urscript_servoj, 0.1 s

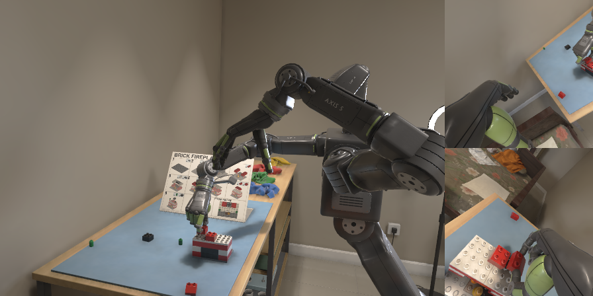R joints 86 10 -102 71 115 -47 -43, 490 89 906, 0 -1 -100, -4 100 -1, 16, tips 17 25 107, 17 67 107, 7 45 62, -10 43 56, -22 42 50. L joints 59 118 -19 123 115 -81 21, 277 404 1227, 0 0 -100, -100 0 0, 96, tips 15 12 123, 21 -106 124, 4 -106 125, -13 -107 122, -28 -104 102. Torso joints 439. Base. Camera 98 1179 1410, 28 -94 -18, -96 -29 3
servoj([1.4952, 0.1795, -1.7740, 1.2444, 2.0042, -0.8218, -0.7556]) # right
rq_move(212) # right
set_thumb([0.017, 0.025, 0.107]) # right
set_index([0.017, 0.067, 0.107]) # right
set_middle([0.007, 0.045, 0.062]) # right
set_ring([-0.010, 0.043, 0.056]) # right
set_little([-0.022, 0.042, 0.050]) # right
servoj([1.0317, 2.0659, -0.3300, 2.1440, 2.0096, -1.4085, 0.3604]) # left
rq_move(0) # left
set_thumb([0.015, 0.012, 0.123]) # left
set_index([0.021, -0.106, 0.124]) # left
set_middle([0.004, -0.106, 0.125]) # left
set_ring([-0.013, -0.107, 0.122]) # left
set_little([-0.028, -0.104, 0.102]) # left
set_torso([0.439])
set_base([0.000, 0.000, 0.0000])

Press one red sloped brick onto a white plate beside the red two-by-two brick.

servoj([1.4943, 0.1711, -1.8075, 1.2339, 2.0278, -0.7922, -0.7723]) # right
rq_move(252) # right
set_thumb([0.017, 0.029, 0.105]) # right
set_index([0.018, 0.060, 0.105]) # right
servoj([1.0305, 2.0654, -0.3275, 2.1426, 2.0104, -1.4097, 0.3603]) # left
set_base([0.000, 0.000, -0.0002])
